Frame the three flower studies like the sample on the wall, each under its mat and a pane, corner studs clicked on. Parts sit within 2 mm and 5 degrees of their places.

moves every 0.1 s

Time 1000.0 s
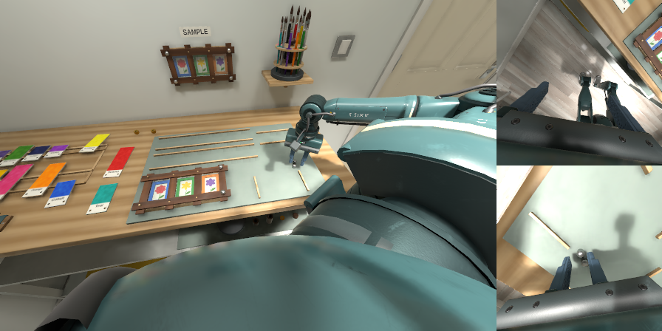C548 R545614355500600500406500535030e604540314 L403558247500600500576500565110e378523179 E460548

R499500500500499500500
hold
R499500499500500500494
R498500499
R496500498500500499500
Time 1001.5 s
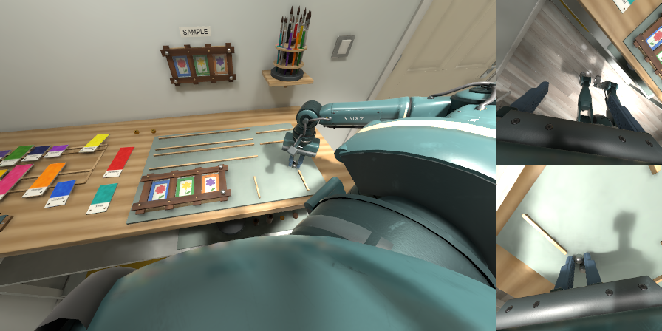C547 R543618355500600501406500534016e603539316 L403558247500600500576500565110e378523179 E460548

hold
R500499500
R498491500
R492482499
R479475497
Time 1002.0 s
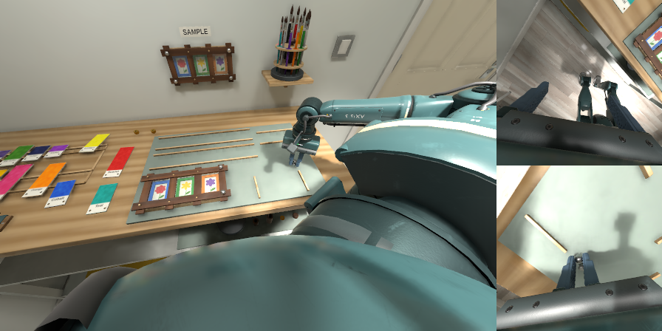C547 R542614354500600501406500534015e603539316 L403558247500600500576500565110e378523179 E460548

R465474495
R453482494
R447492493
R444498492
R444500492e455493535 Le500500501
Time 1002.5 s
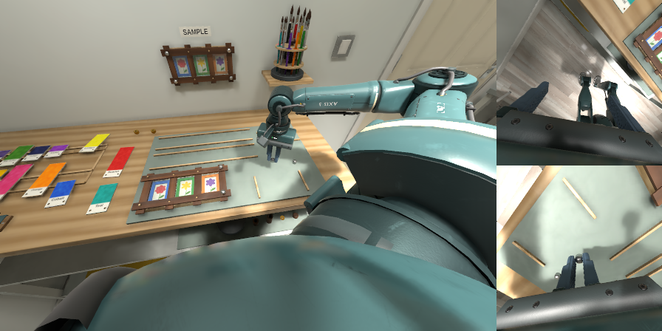C547 R518607351501600501406501534015e588538331 L403558247500600500576500565110e378523179 E460548

R443500492
R444500493
R444500492
R443500492
R443500492e445497515
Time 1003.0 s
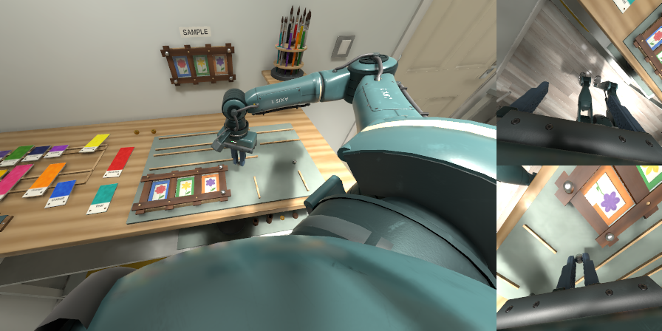C547 R489607347501600500406501534015e561536345 L403558247500600500576500565110e378523179 E460548

R443500492e444498511
R444499493e446500506
R444500492e447502502
R444500492e447502498
R443499492e445501493
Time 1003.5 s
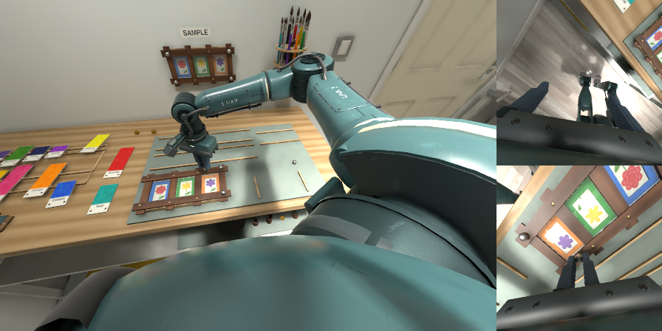C548 R459608343501600500406501534015e532537348 L403559247500600500576500565110e378523179 E460548

R444500492
R444500492
R445499492
R445500492
R445499492
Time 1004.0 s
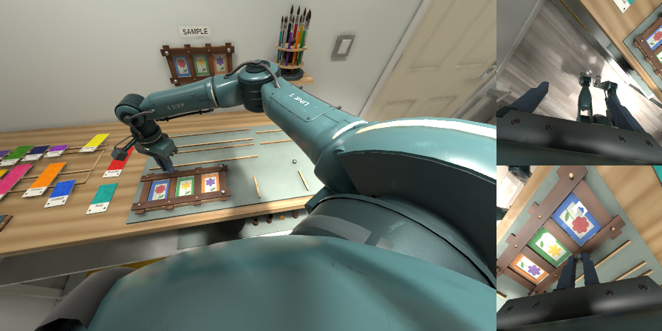C547 R430607339501600500406501534015e503538339 L403558247500600500576500565110e378523179 E460548

R449501493500499501500
R461506495
R475510497
R489508500
R497503501
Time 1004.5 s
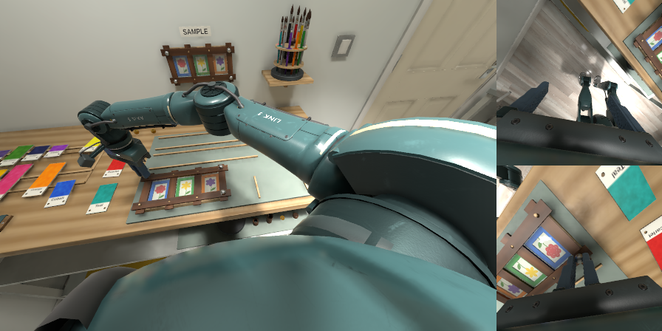C547 R412610336501600500406501533015e485542325 L403558247500600500576500565110e378523179 E460548

hold
hold
hold
hold
R501501503500501501500
R501503504
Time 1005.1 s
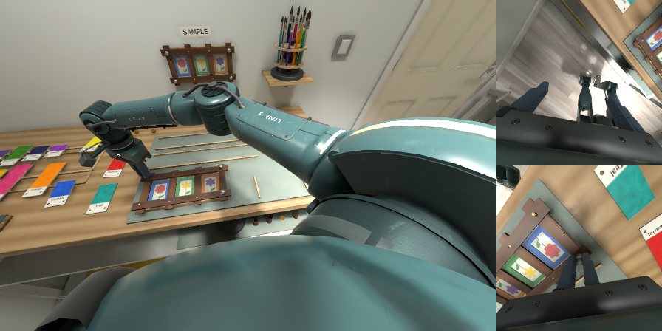C547 R413610337500600500406500534015e486542326 L403558247500600500576500565110e378523179 E460548

R501504503
R500505501
R500505500
R500508500
R500511501
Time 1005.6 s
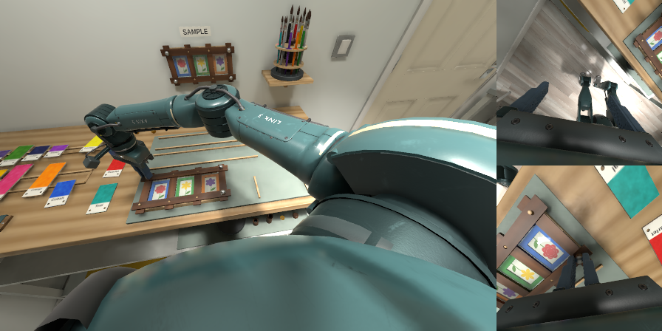C547 R413612338500600500406500534015e486544326 L403558247500600500576500565110e378523179 E460548

R500510501
R500514501
R500517501
R500516501
hold
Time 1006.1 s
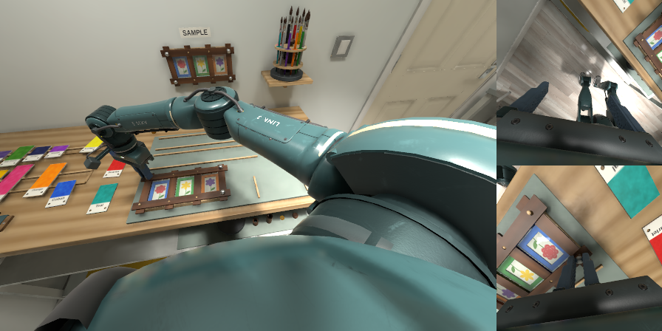C547 R412613338499600500406499534015e485544326 L403558247500600500576500565110e378523180 E460548

R500511501
R500505501
R500501501
R500497501
hold
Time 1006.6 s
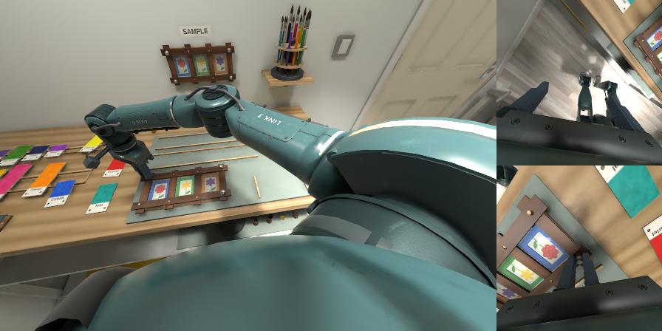C548 R413612338500600500406500534015e486544326 L403558247500600500576500565110e378523179 E460548

hold
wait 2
R500500500
R500501500500500500511
hold
R500501500
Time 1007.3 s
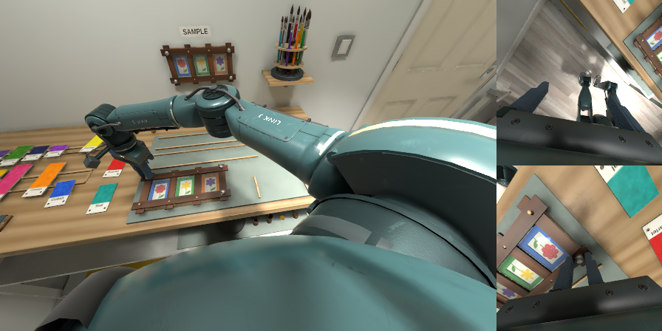C547 R413612338499600500406499534026e486544326 L403558247500600500576500565110e378523179 E460548

hold
R500500500
R501493500500504500500
R505487500500508500500
R516487503500510500500
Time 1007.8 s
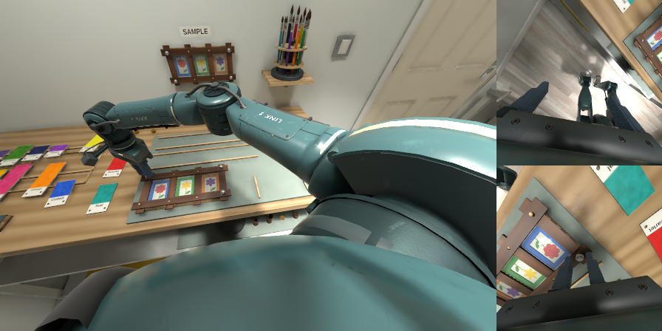C547 R414610338499600500408499539026e487542327 L403558247500600500576500565110e378523179 E460548

R529493505500510500504
R541497509500511500500
R549499509499511500500
R554500510499510500500
R555501510500510499500e552492523
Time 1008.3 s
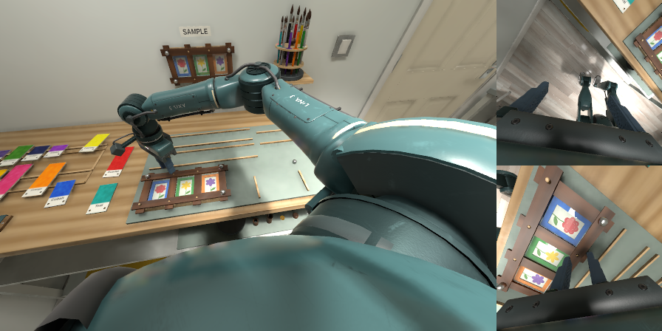C547 R435607342499600500417499556030e509538342 L403558247500600500576500565110e378523179 E460548

R556501510500510499500e552492517
R556501510500510499500e552493513
R556501510499510500500
R556500510499510500500
R556500510500510499500
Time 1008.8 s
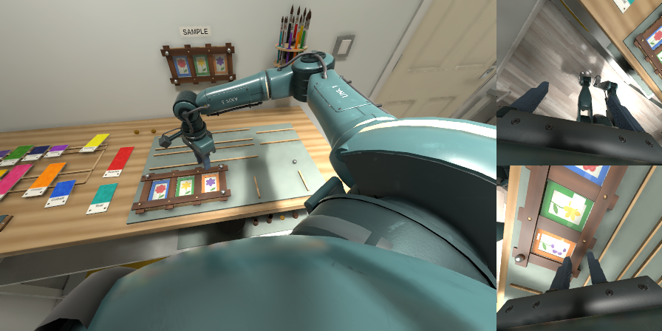C547 R464608347499600500429499570030e538536348 L403558247500600500576500565110e378523179 E460548

R555500510500510499500
R555501510500510499500
R556501511500511499500
R556501510500511499500
R556500510500510500500
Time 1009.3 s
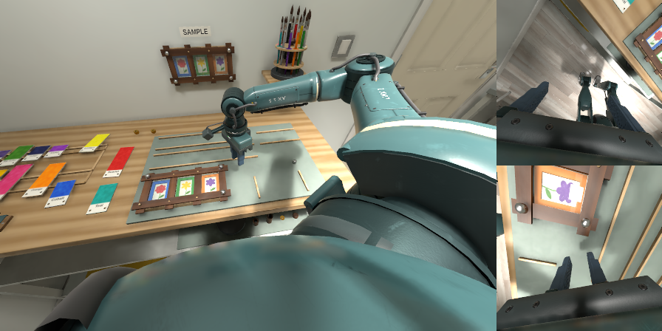C547 R493608352500600501443499582030e566536344 L403558247500600500576500565110e378523179 E460548

R555500509499510500500
R555500510499510500500
R556500510500510499500
R556500510500510499500
R556500509500510499500
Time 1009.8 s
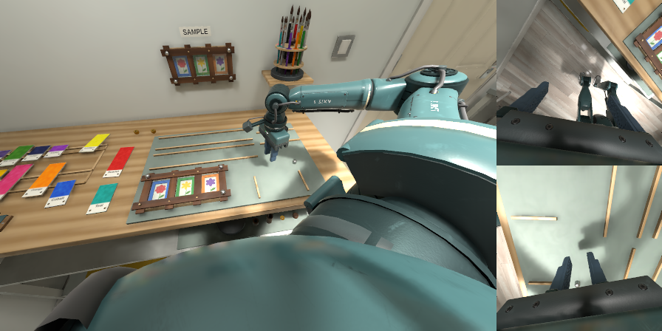C547 R522608357500600500459499591030e590538330 L403558247500600500576500565110e378523179 E460548

R553501509500510500500
R548505508500510500500
R539510507500511500500
R524514504500510499500
R512516502500509499500
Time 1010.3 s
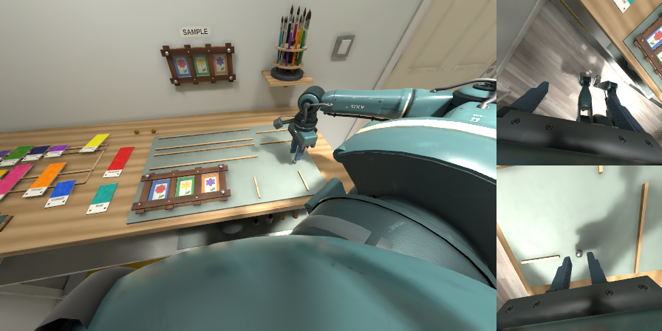C547 R544611361500600500477500597030e602539317 L403558247500600500576500565110e378523179 E460548

R505511501500506499500
R502504501500503500500
hold
hold
hold
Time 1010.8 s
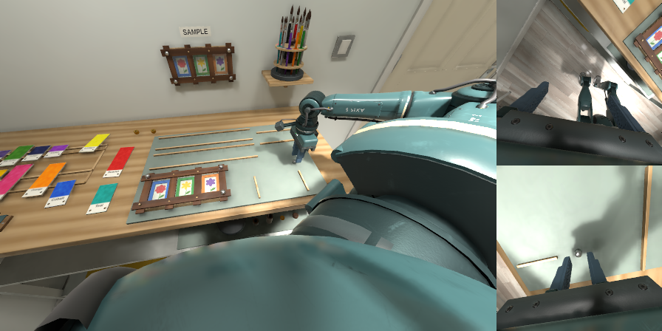C547 R546614361500600500483500598030e602539317 L403558247500600500576500565110e378523179 E460548

R498503499
R496506499
R497509499
R499509500
R501507499
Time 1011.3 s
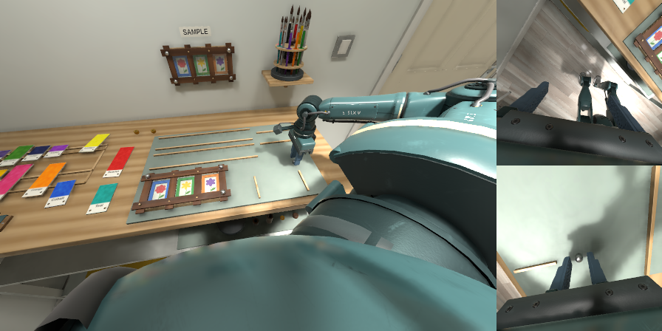C547 R545617361500600500483500598030e601539318 L403558247500600500576500565110e378523179 E460548

R500504500
hold
hold
R500500500500500500470
hold
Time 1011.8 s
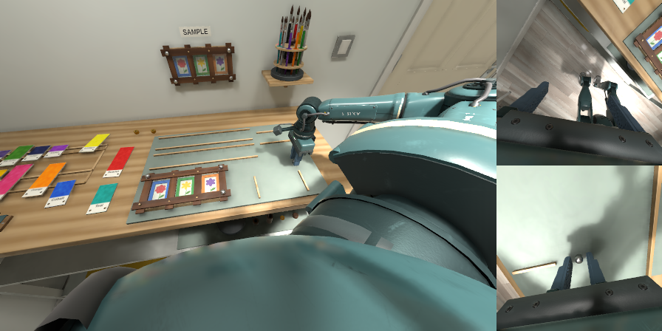C547 R544618361500600500483500598023e601539319 L403558247500600500576500565110e378523179 E460548

hold
hold
hold
hold
R500498499
R498490499
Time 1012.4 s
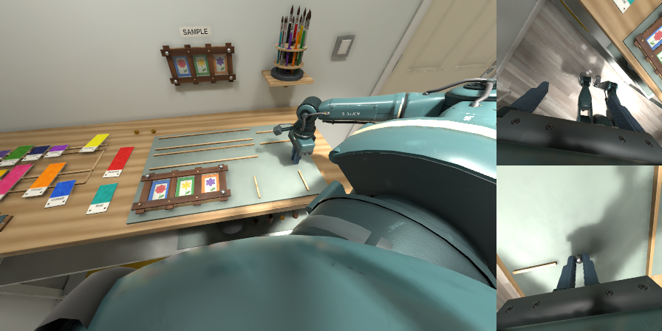C547 R544617360500600500483500598014e601539318 L403558247500600500576500565110e378523179 E460548

R493481497
R479475492
R465475487
R454482483
R448492480
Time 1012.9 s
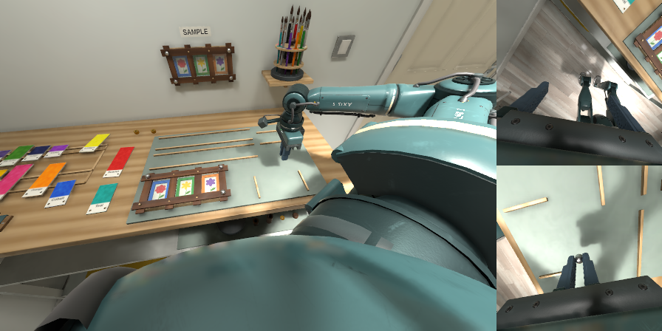C547 R529607355500600500483500598014e597538323 L403558247500600500576500565110e378523179 E460548

R446499479e466495532 Le500500499
R445500479
R445499480
R445501478
R445500478
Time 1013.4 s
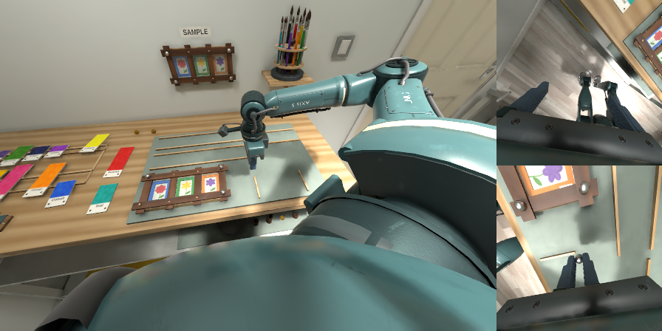C547 R500607343500600500482500598014e576536340 L403558247500600500576500565110e378523179 E460548

R445500479e445495522
R445500479
R446499479
R446500478
R445500479
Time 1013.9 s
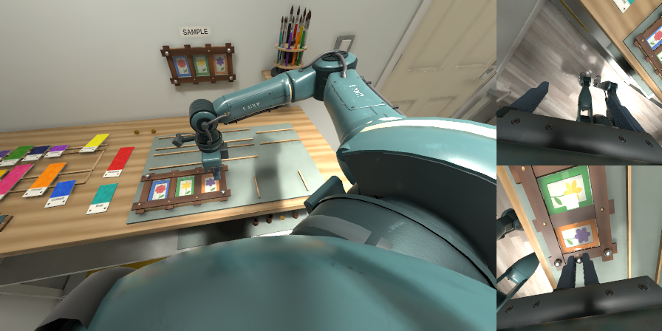C547 R472607332501600500483500598014e546535348 L403558247500600500576500565110e378523179 E460548

R445500479e442498499
R446499479e444499495
R446499478e444502490
R446500478e446503486
R446501478
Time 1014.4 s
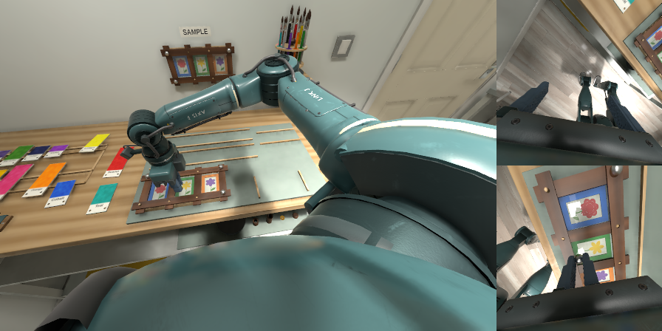C548 R443607321501600499483501598014e515536344 L403558247500600500576500565110e378523179 E460548

R445499479
R448499480
R450500480
R462505485
R476510491
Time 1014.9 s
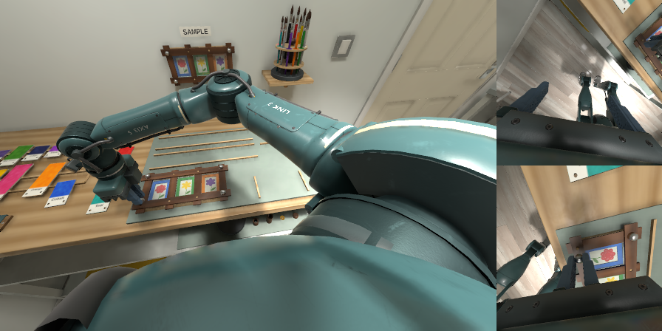C547 R420608311501600500483501598014e491539331 L403558247500600500576500565110e378523179 E460548

R489508497
R496503500
hold
hold
R500502500
R500504500
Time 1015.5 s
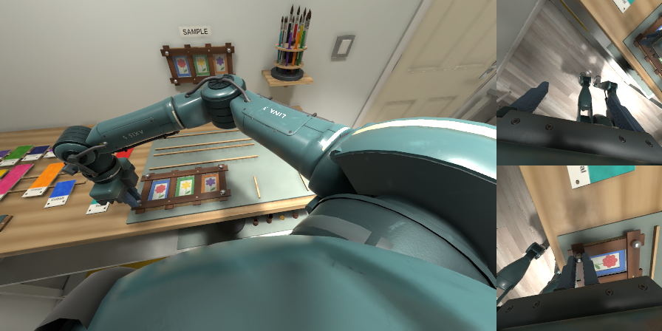C547 R417610311500600500483500598014e488540329 L403558247500600500576500565110e378523179 E460548

R500505500
R500504500
R500505500
R500506500
R500508500
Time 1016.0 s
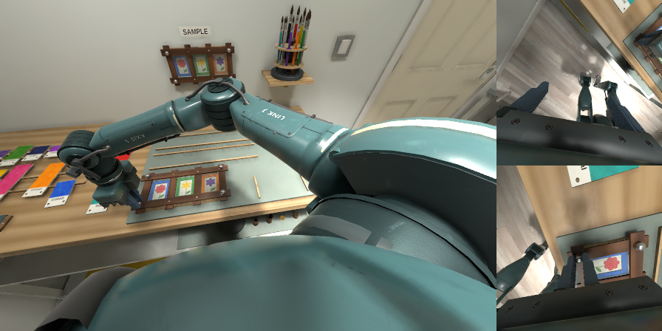C547 R417612311500600500483500598014e488542329 L403558247500600500576500565110e378523179 E460548

R500510500500500501500
R500514501
R501517501
R500517501
R500516501500500499500
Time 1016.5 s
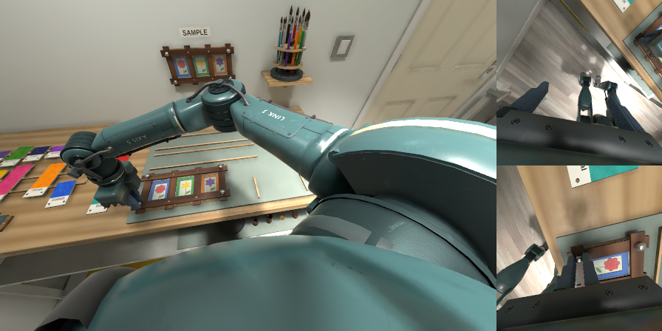C547 R417613312499600500483500598014e488542329 L402558247500600500576500565110e378523179 E460548

R500511501
R500505501
R500501500
R500497500
R500496500
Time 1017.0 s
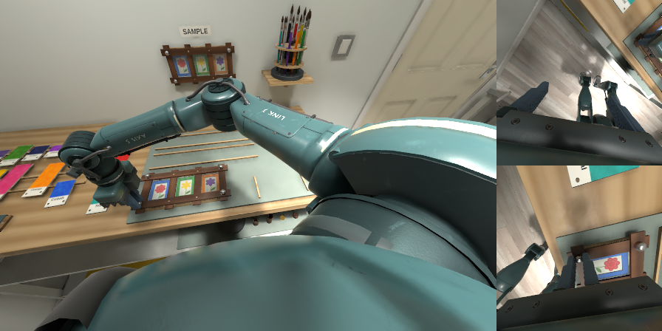C548 R418612311500600500483500598014e489542329 L403558247500600500576500565110e378523179 E460548

hold
hold
hold
R500501500
R500502500500500500512
R500502500
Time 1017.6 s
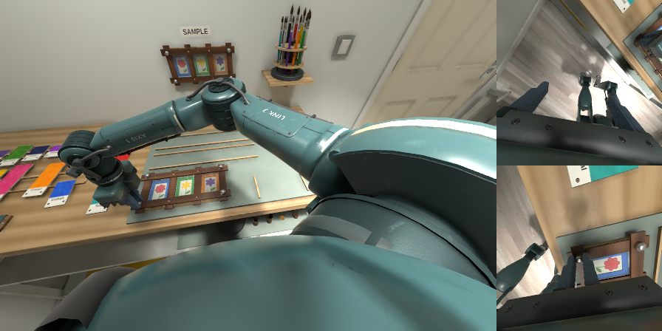C547 R417612311500600500483500598014e489542329 L403558247500600500576500565110e378523179 E460548

hold
hold
R500500500
R500495500
R501487500
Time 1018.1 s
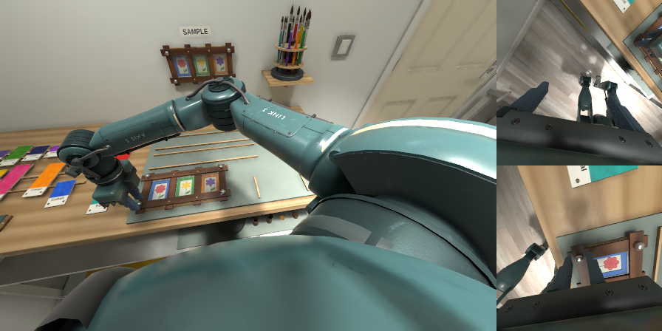C547 R417611311500600500483500598026e489541329 L403558247500600500576500565110e378523179 E460548

R502477500
R504468499500500500524
R509461497
R515458494500500500540
R522460492500500500534
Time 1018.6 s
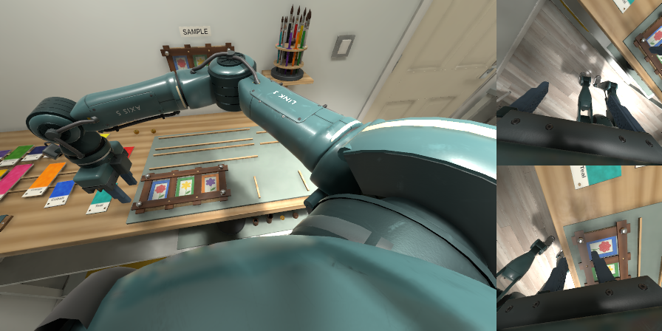C547 R422592310499600500483500598050e492532332 L403558247500600500576500565110e378523179 E460548

R527466491
R530474490
R527483491
R517491494
hold
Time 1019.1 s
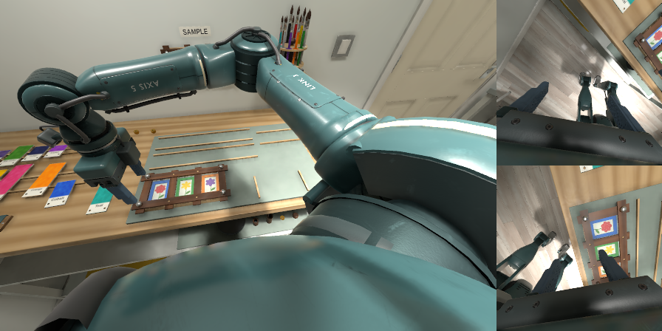C547 R434582306499600500483500598070e502525337 L403558247500600500576500565110e378523179 E460548

hold
hold
hold
hold
hold
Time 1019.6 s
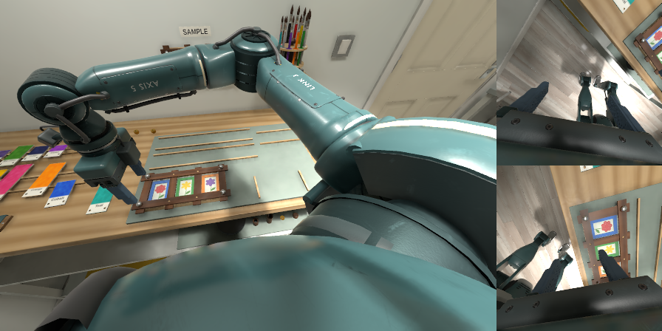C547 R434582306499600500483500598070e502525337 L403558247500600500576500565110e378523179 E460548

hold
hold
hold
hold
hold
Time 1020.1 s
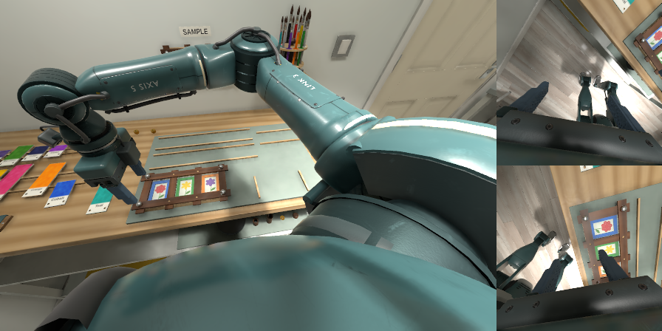C547 R434582306499600500483500598070e502525337 L403558247500600500576500565110e378523179 E460548

done
